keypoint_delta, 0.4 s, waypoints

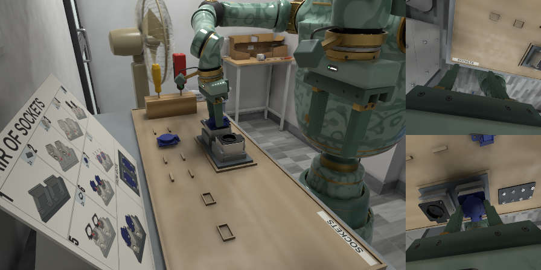R 33 303 716, 11 99 3, -32 0 95, 45. L 192 185 357, 0 100 1, -31 -1 95, 62. Base. Camera 1236, -1 44 90, 100 2 0

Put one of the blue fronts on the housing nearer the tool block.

R512501504481502503486501486
